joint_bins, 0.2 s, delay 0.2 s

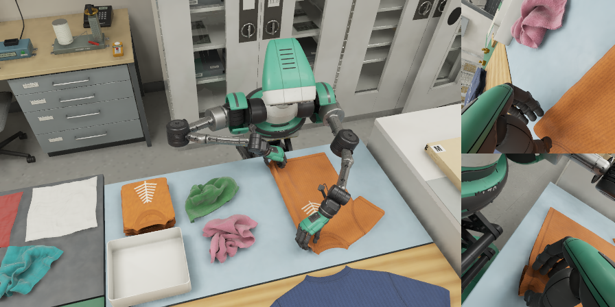R joints 131 68 -97 139 127 -61 -25, 329 -79 832, -17 -1 -99, -5 100 0, 32, tips 15 24 124, 21 71 125, 4 71 125, -12 71 122, -28 74 109. L joints 112 1 -73 36 97 -65 -63, 752 -54 830, 32 2 -95, -6 100 0, 32, tips 15 -23 125, 21 -70 125, 4 -71 125, -12 -71 122, -28 -73 109. Torso joints 76. Base. Camera 1444 -477 2077, -69 13 -71, 19 98 -1

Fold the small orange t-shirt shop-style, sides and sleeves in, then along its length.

129 128 129 127 130 127 128 97 128 128 128 128 128 128 128 128 128 128 128 128 128 128 128 129 127 128 127 128 127 128 96 128 128 128 128 128 128 128 128 128 128 128 128 128 128 128 128 128 128 128
